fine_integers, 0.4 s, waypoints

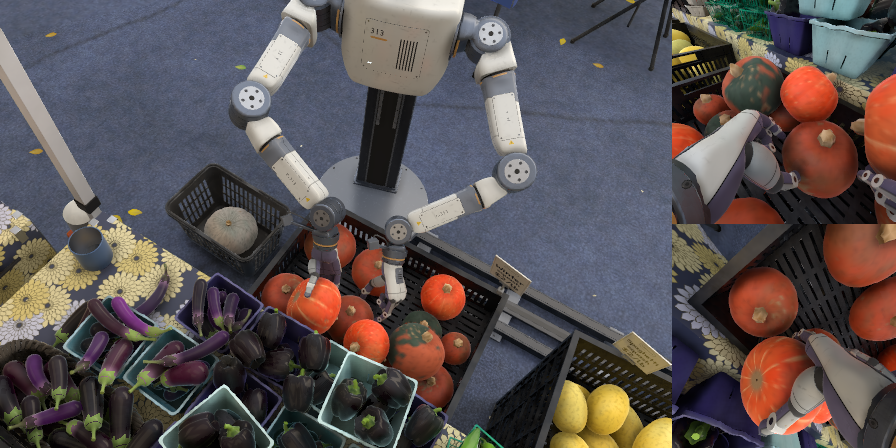R 713 -47 770, 94 6 -32, -33 8 -94, 96, tips 16 -20 118, 22 121 113, 4 122 117, -12 118 115, -29 115 95. L 659 100 687, 41 -45 -80, -70 -71 4, 37, tips 15 -11 124, 15 -82 125, 6 -44 72, -10 -41 62, -22 -40 56. Base. Camera 1269 101 2006, -53 -10 -84, -25 97 5
71290,-4664,76968,-13982,14529,-9277,9600,1555,-1981,11820,2172,12129,11287,441,12169,11703,-1178,11815,11516,-2851,11472,9455,65867,10027,68667,25454,-10174,8327,3707,1466,-1097,12401,1506,-8219,12536,616,-4389,7225,-1028,-4138,6168,-2187,-4021,5558,0,0,0

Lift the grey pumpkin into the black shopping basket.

71116,-4643,77282,-14159,14729,-8989,9600,1204,433,12511,1969,10555,11866,499,9813,12209,-1084,10716,11915,-2852,11477,9465,66200,9739,68754,25462,-10169,8352,3812,1561,-1010,12503,1510,-8275,12536,616,-4385,7406,-1026,-4137,6433,-2207,-4012,5872,-4,-1,1
